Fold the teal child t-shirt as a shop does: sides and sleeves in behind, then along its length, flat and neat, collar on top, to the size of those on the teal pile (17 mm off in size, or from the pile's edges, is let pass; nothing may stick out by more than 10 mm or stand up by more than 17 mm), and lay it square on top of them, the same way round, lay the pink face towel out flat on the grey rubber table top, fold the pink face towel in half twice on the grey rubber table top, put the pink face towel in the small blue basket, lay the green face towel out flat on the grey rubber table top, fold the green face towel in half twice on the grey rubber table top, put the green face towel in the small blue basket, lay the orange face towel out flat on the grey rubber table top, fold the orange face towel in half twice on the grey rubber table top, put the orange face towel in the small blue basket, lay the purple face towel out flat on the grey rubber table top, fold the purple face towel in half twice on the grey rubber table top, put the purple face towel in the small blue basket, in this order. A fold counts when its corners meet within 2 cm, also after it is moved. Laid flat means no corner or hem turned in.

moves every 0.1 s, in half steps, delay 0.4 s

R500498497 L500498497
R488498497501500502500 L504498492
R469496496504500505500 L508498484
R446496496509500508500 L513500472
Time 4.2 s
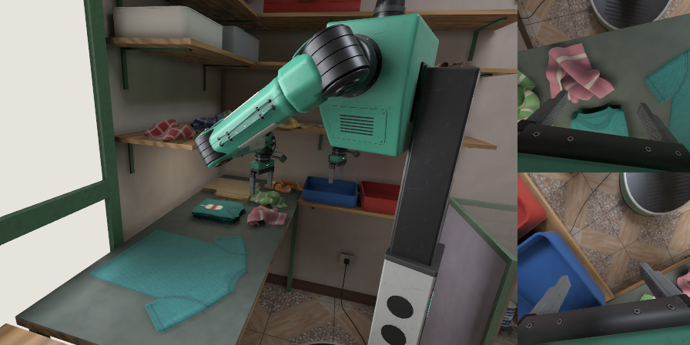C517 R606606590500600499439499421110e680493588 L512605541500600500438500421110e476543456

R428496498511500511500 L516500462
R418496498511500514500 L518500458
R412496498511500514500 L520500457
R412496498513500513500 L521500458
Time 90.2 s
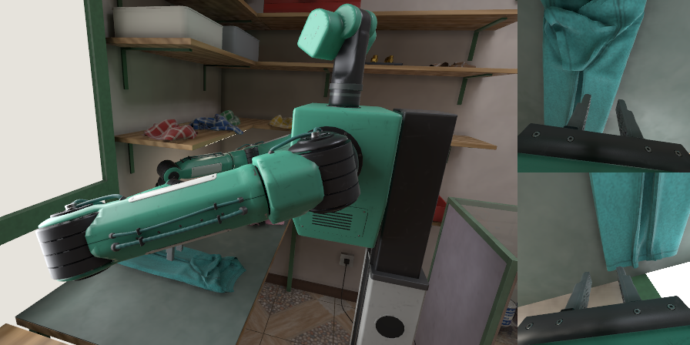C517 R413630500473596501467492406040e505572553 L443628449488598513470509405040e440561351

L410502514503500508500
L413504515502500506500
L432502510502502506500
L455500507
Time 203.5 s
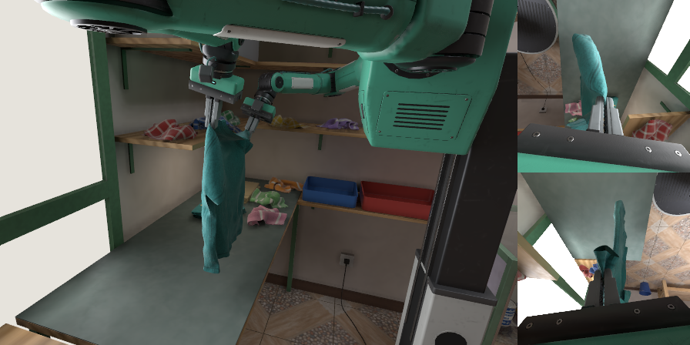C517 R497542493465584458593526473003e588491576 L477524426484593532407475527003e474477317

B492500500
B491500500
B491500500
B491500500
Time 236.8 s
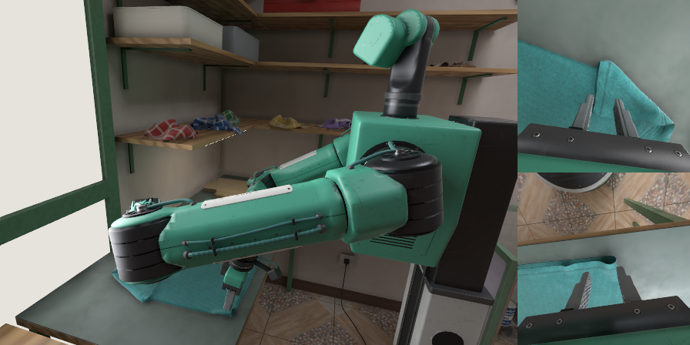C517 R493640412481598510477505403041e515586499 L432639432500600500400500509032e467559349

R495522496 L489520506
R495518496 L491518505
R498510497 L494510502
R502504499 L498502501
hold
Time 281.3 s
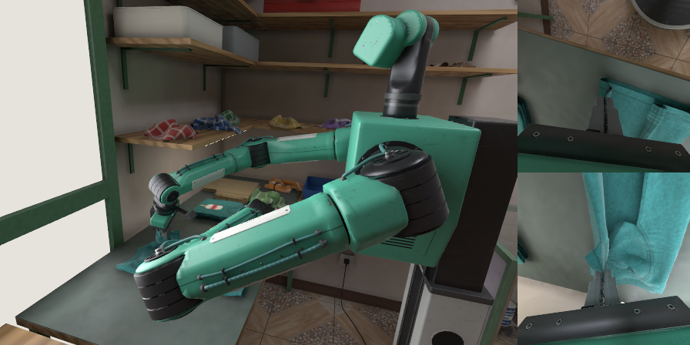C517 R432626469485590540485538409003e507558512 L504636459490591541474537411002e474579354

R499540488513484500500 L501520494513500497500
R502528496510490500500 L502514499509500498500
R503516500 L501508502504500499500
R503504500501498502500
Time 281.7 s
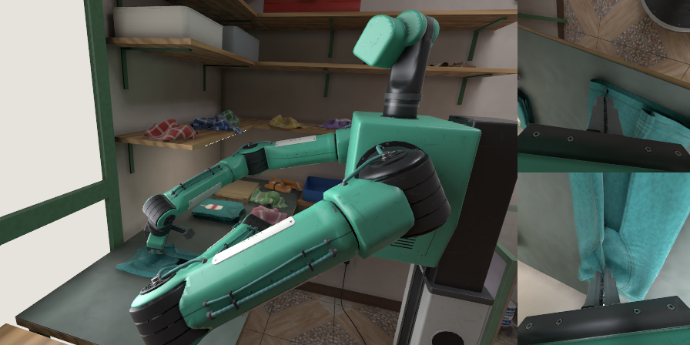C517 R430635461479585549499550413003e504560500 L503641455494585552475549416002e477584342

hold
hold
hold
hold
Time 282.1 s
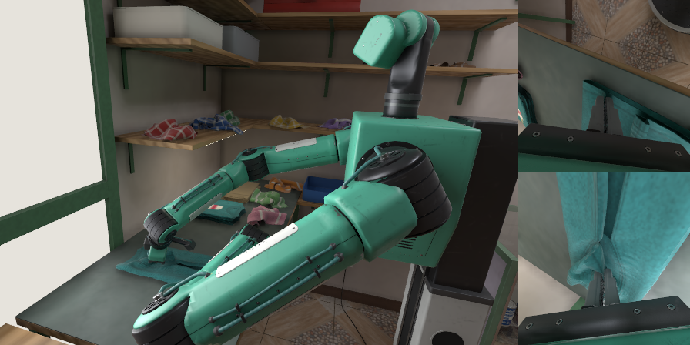C517 R430640460476582552505555416003e504564495 L503644455495582557476554419002e480587336

R502496503 L504500502
L504500505
R502496503
hold
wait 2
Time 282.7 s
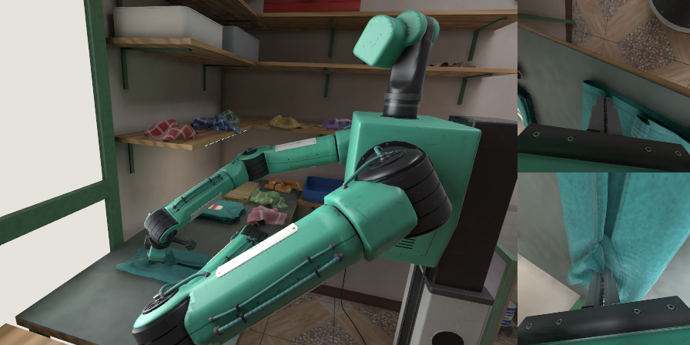C517 R430640460475582552505555417003e504564495 L503644455495582557476554419002e480587336

R503498500506500501500 L502498499504500499500e499496493
R503496500511500501500 L502496499510500497500e504498482
R500494497520500502500 L502494499515500496500
R500492497525500506500 L502492499518500494500
R502492496526498505500 L503492498521500494500
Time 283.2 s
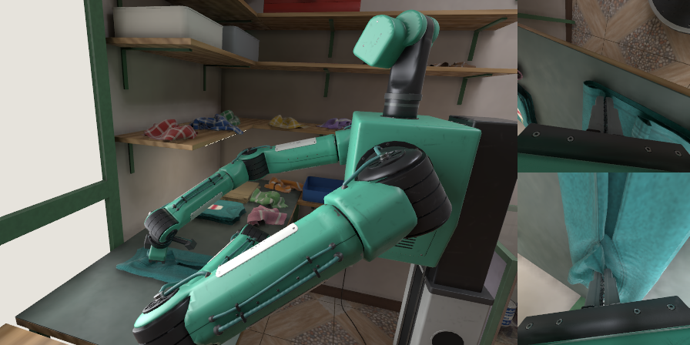C517 R430640460475582552505555417003e504564495 L503644455495582557476554419002e480587337

R503492498526500505500 L502492499519500495500
R503492498526500505500 L502492499519500495500
R503492498525500506500 L502492499519500495500
R502492499519500505500 L503494498515500496500
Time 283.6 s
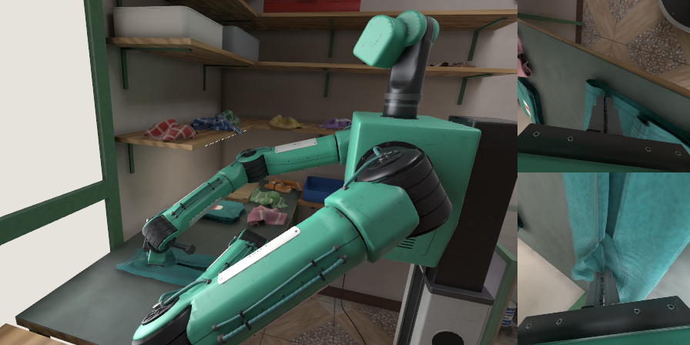C517 R429639459474573562503565424003e503564489 L503643455498576564478562425002e482588331

R502494499514500505500 L502496499510498497500
R502496499507500502500
L502498503502500499500
hold
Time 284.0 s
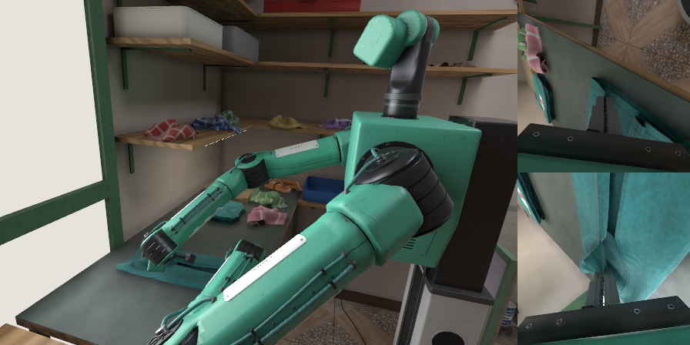C517 R429638459471559575501579439003e503566479 L503642455501566575481573435002e486590324

hold
hold
R500498497 L502500499
R496500495
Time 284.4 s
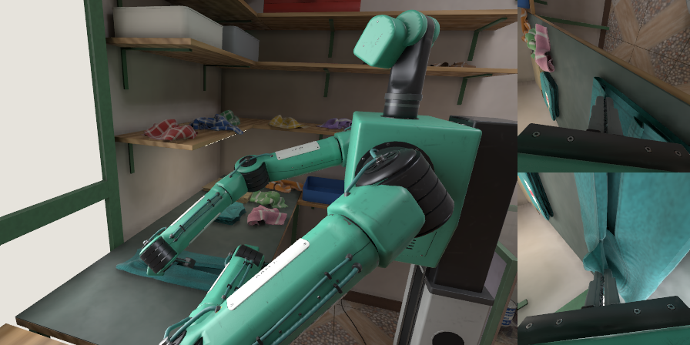C517 R429638458470553579499583444003e504567476 L503641454501563578482577438002e488591322

R495502494 L503500500498500501500
R495500494502498499500 L503500500
R498498497
hold
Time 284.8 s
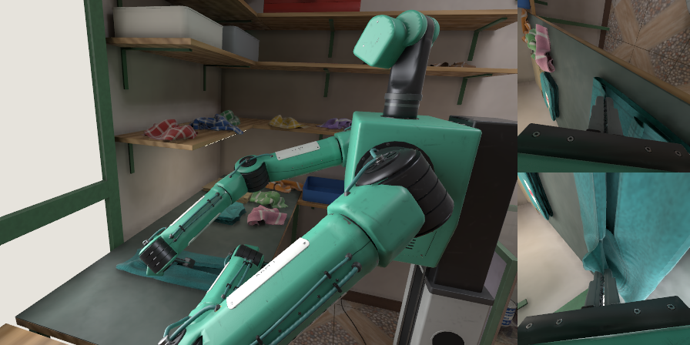C517 R429638458470554579499583444003e504567476 L503641454501563578482577439002e488591322

hold
hold
hold
hold
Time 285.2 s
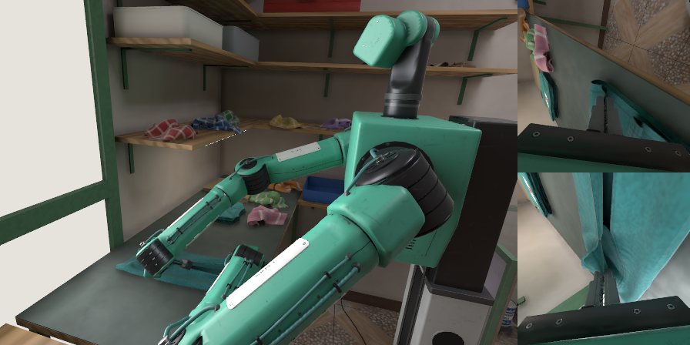C517 R427638456470553579500583444003e504568472 L503642454501563577482576438002e488591322

hold
R504496505500500503510 L502496503501502502510
R504492505500502503516e500492500 L502492503501502502516
R503492498496502501500 L500490497498500501500
R502492486491500502503 L500490490494500502503
R500492477488500501500 L498490484491500502500e483474498
R499490476487502500500 L497490480490500503500
R500488477482504499500 L495488481485500504500
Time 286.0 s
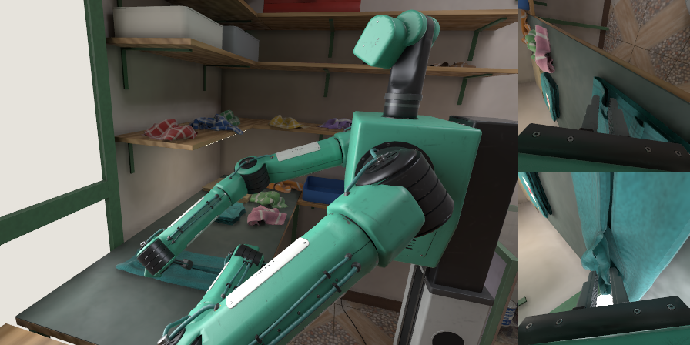C517 R427638457470553579499583444019e504567473 L503641454501563578481577439018e487590322

R502486480476506498500 L496486482481500505500
R503480485474508500500 L499482486479500506500
R503476485474508500500 L501478484479500506500
R503470485473506498500 L501476484479500506500
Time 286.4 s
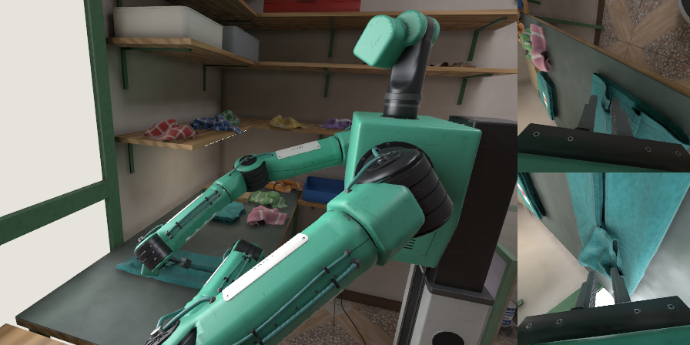C517 R427636453470558576499579439022e503566473 L502639452500566575480573435021e485586321

R504468489475506497500 L501476484479500506500
R505472494482506499500 L501478489484500505500e479468522
R503478498487504500500 L501482494488500504500
R503486498
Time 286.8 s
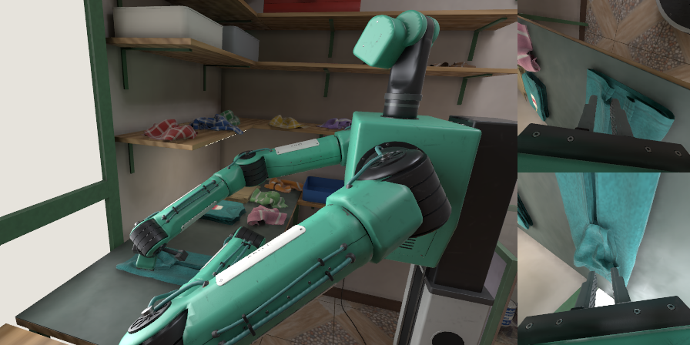C517 R427632448474572564495565425022e502563477 L501635447497577564477561424021e481580323

R503494500497502500500
L502498499
hold
hold
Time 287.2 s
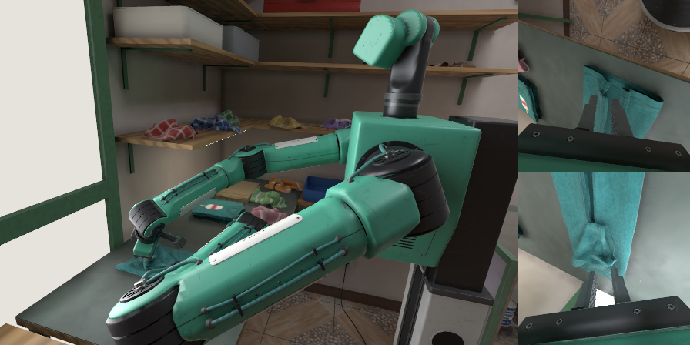C517 R427627446478581554493554416022e502559483 L501631444494584554475551417021e477574327

hold
R504500502
R505500504
hold
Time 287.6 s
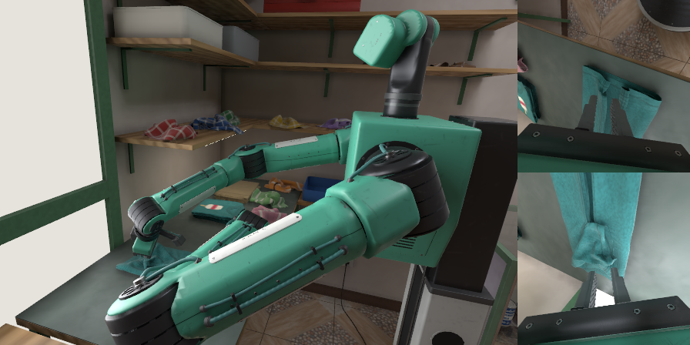C517 R427626446478582553492553415022e502559483 L500631444494585553475550417021e476574327

hold
hold
R500498510496494498500e501494514 L501500502496500501503
R499498521490486497503e499488538 L501500502491502502504
R497496535486480495500e504490560 L502500503488502501500
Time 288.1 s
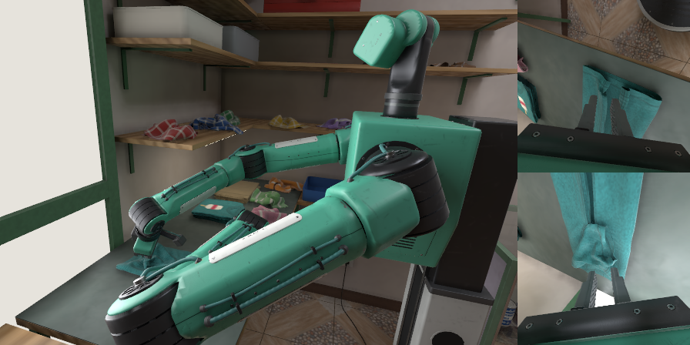C517 R428627446478582553493553415022e502560484 L500631444494585553475550417021e476574328

R496496541484476495500 L504500505487500503503
R495496542484474495500 L502500503485500504500
R495496539482474494504 L502500503484500502500
R494496538481474495500 L502502503484500502500
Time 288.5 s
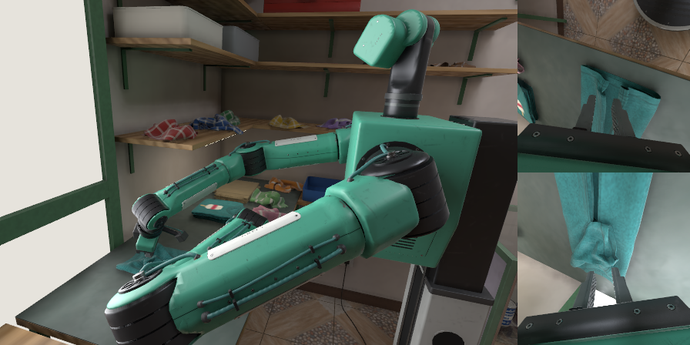C517 R427627449476585548499549413025e502558488 L500631444494587550474547415025e475573329

R494498541481472495503 L502502503485500504505
R494500541484472495500 L501502502485502504500
R494500538484474495500 L502500503484502502500
R494498535482474494500 L501500504484500502500
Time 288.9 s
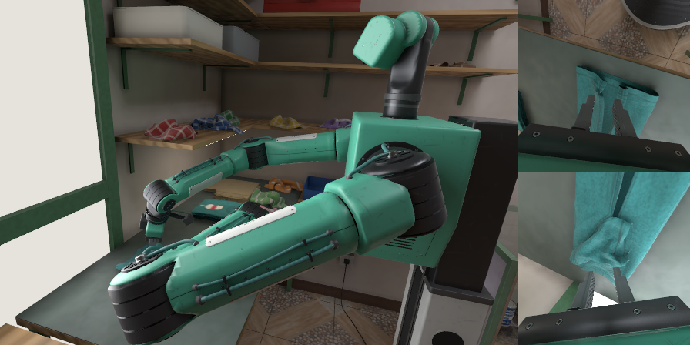C517 R425626458473591531519537409029e505557504 L500631444492591540474536411028e473572336

R493498536482474494503 L501502504485500504505
R491502540484474489500 L501506504482500504500
R493508543488474484500 L501508504480500503500e492486549
R493514543491474485500 L502512506478500502500
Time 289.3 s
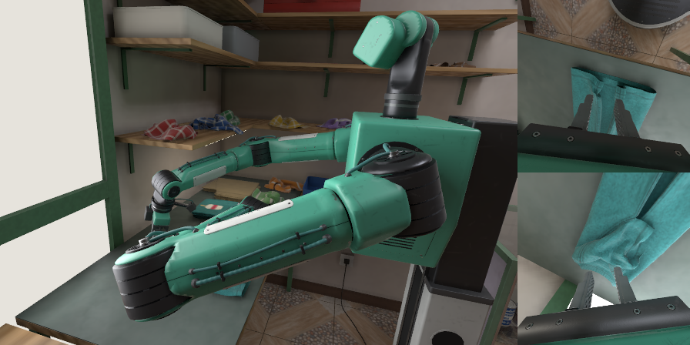C517 R423627466472595513539524411032e509558517 L500632445490595529472525407033e471570344

R494518538491476485503 L501516504480500503503
R496522524492480486500 L501518502484500502500
R498526507495484491500 L502518499488500501500
R499536493 L503520498493500501500
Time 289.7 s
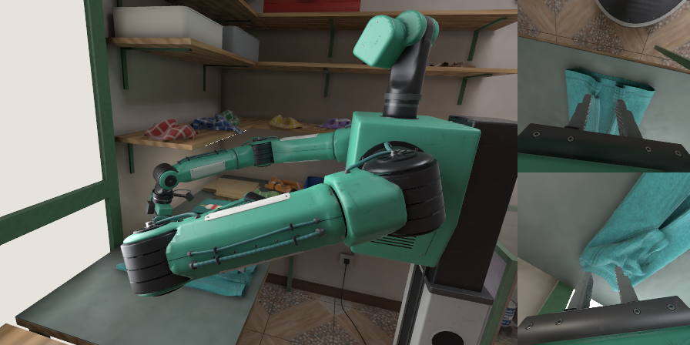C517 R421628475480598498557510419035e512559523 L500634446488598515472512405038e469568353

R497542487500498500500 L503522498
R498542484 L502522499
R498536484500500500500e491514466 L500520500
R499524488 L503514500
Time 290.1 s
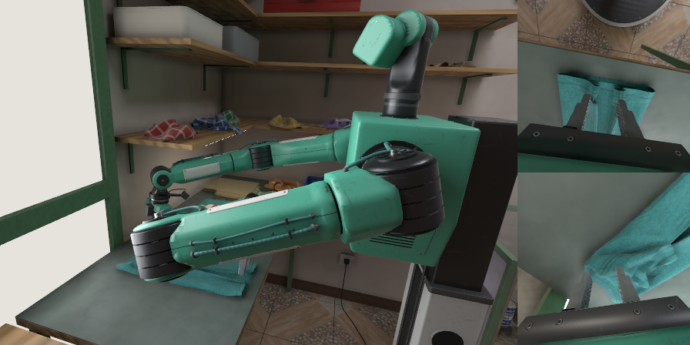C517 R420634479490599490569500427038e512562520 L500638447487599504472500404041e469568361

R499514493 L502508499
R502506496 L502504499
R503500498
hold
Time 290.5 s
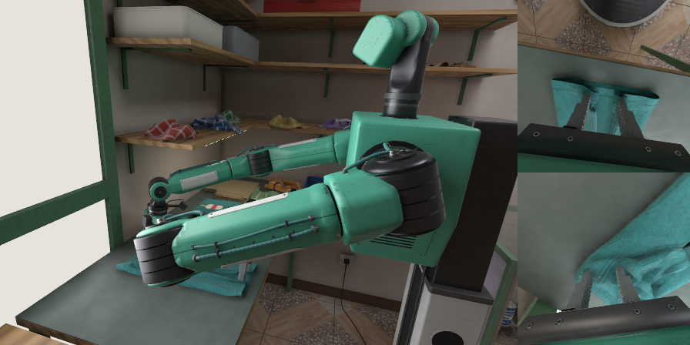C517 R419643476490599490569500428038e510567514 L500643447487599504472500404041e470571362

hold
hold
hold
R502496496 L502498499
hold
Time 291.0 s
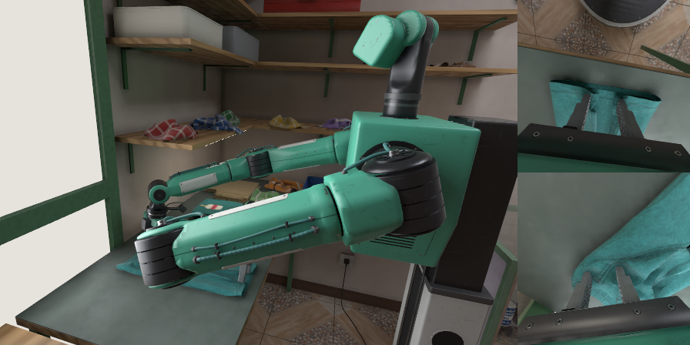C517 R418644476490599490569500427038e510567512 L500644447487599504472500404041e470572362

hold
L502498499
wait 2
R502504499 L502504499
R502510499 L500508500
R503512498 L500510500
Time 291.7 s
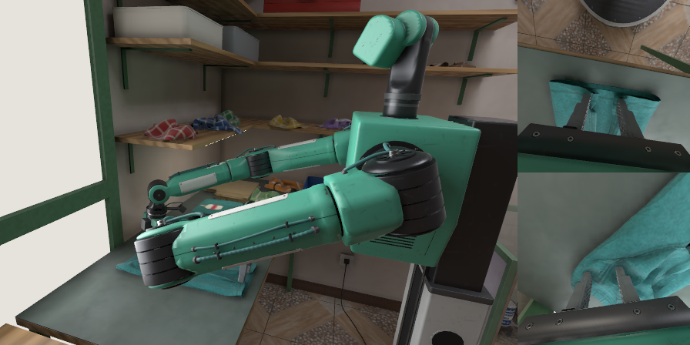C517 R418644475490599490569500427038e510567512 L500644446487599504472500404041e470571362

R502510499 L500510500
R502510499 L500510500
R502510499 L500510500
R502512499
L500512500
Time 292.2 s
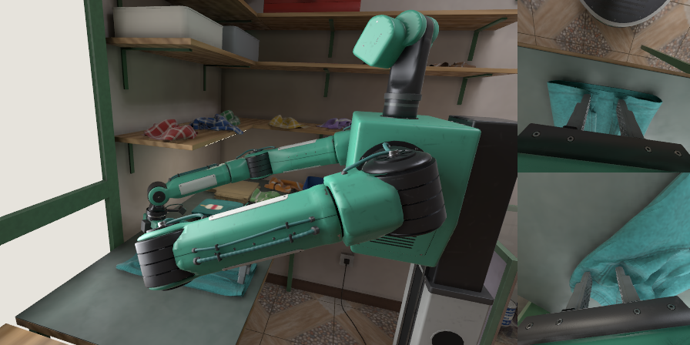C517 R418646475490599490569500428038e510568511 L500645446487599504472500404041e471572362

R502512499
L500510500
hold
hold
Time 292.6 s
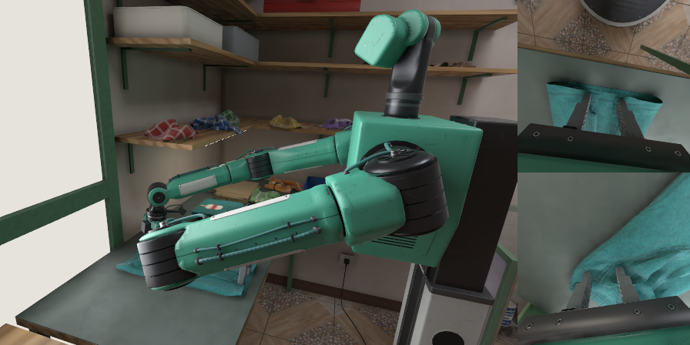C517 R418646475490599490569500428038e510569510 L500646446487599503472499404042e471573362

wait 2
R500500497 L500500500
R500488497 L499490498
R502470499 L499476498503500500500
R505454496 L502462499
R510452490500500503500 L503460500
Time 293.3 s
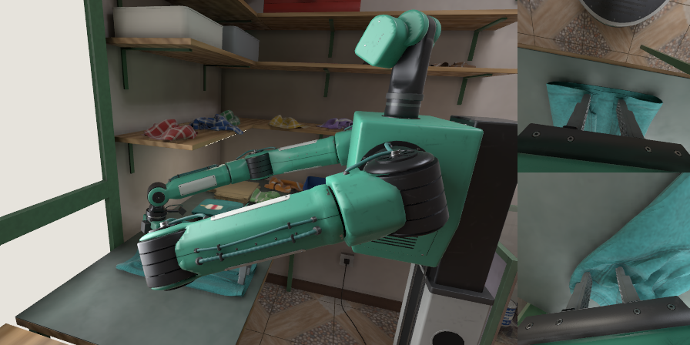C517 R418646475490599490569499428038e509569509 L500646446487599503472499404042e471573362

R514458479500500503500 L498464501502500503500
R525464460500500503500 L490468503
R534468443497500502500 L484470505501500504500
R534476446497500502500e502492509 L484478505501500504500e494480502
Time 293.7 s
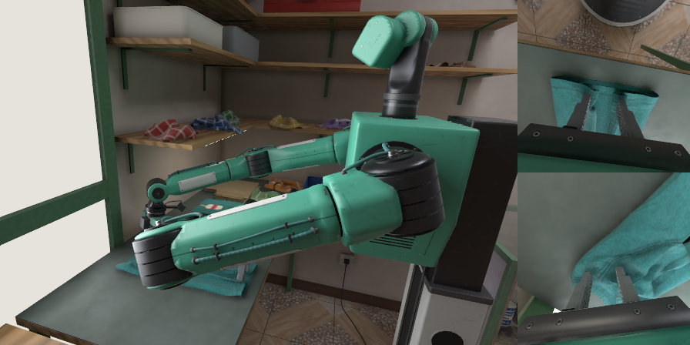C517 R418643475490599490569500427038e510566512 L499642446487599504472500404041e470571361

R526484459 L490486503
R517492476 L496492501
L500498500
hold
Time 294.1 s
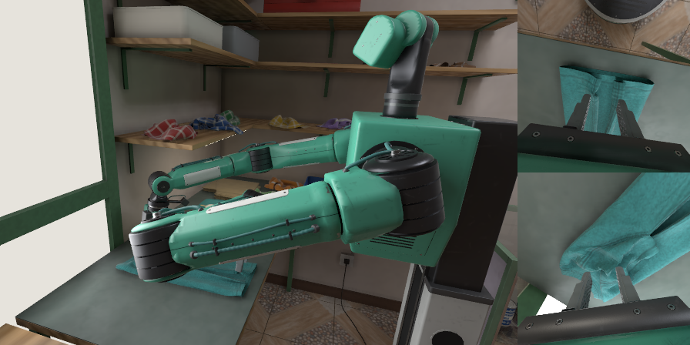C517 R423633466488599489569501428038e511564517 L497634447485599505472501404041e469567361

hold
R502498499
hold
R503498500500496500500
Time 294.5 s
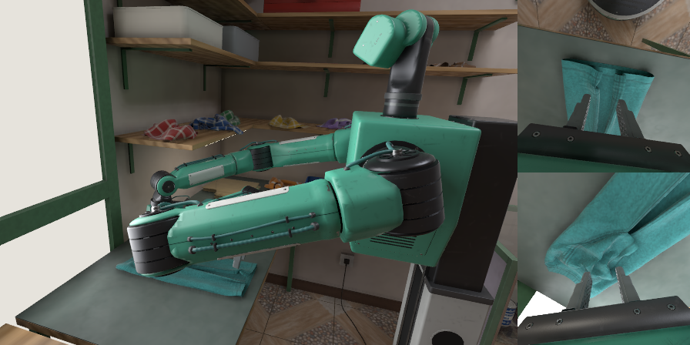C517 R427631461487599489569501427038e511563518 L495632448484598506471501404041e468565361

R505500506500488500500
R507502509502480499500
R510506510502474499500
R509510505503470498500
R507512502503468498500
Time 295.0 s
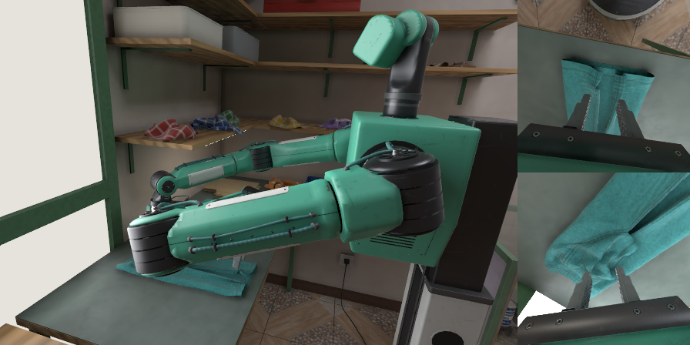C517 R427632461488599488570500428038e511563518 L495632448484599506471501404041e468565361

R505520496502472499500
R500530490502484499500
R498536484500492500500
R496534482
